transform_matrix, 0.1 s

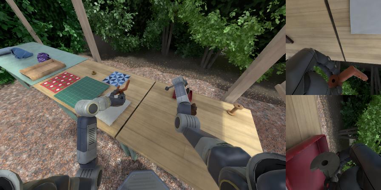R 719 -400 65, -8 -60 -80, 99 -13 0, 16, tips 15 30 124, 24 60 125, 7 61 126, -10 43 56, -22 42 50. L 552 118 225, 98 -19 0, 10 53 84, 19, tips 14 -29 125, 23 -62 125, 6 -64 125, -10 -43 56, -22 -42 51. Base. Camera 115 -5 637, 70 -4 -71, -5 -100 0
right matrix: 0.106 0.991 -0.076 0.719 0.791 -0.131 -0.597 -0.400 -0.602 0.003 -0.798 0.065; gripper: 0.016; thumb: 0.015 0.030 0.124; index: 0.024 0.060 0.125; middle: 0.007 0.061 0.126; ring: -0.010 0.043 0.056; little: -0.022 0.042 0.050
left matrix: 0.158 0.101 0.982 0.552 0.824 0.534 -0.187 0.118 -0.543 0.839 0.001 0.225; gripper: 0.019; thumb: 0.014 -0.029 0.125; index: 0.023 -0.062 0.125; middle: 0.006 -0.064 0.125; ring: -0.010 -0.043 0.056; little: -0.022 -0.042 0.051
base: 0.000 0.000 0.000

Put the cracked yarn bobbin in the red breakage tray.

right matrix: 0.099 0.991 -0.085 0.717 0.765 -0.131 -0.631 -0.402 -0.637 -0.003 -0.771 0.045; gripper: 0.001; thumb: 0.017 0.052 0.117; index: 0.022 0.049 0.121; middle: 0.006 0.050 0.121; little: -0.021 0.042 0.050
left matrix: 0.159 0.099 0.982 0.552 0.824 0.535 -0.187 0.118 -0.544 0.839 0.003 0.225; gripper: 0.004; thumb: 0.015 -0.044 0.120; index: 0.023 -0.056 0.123; middle: 0.006 -0.055 0.121; ring: -0.011 -0.044 0.055; little: -0.021 -0.041 0.052
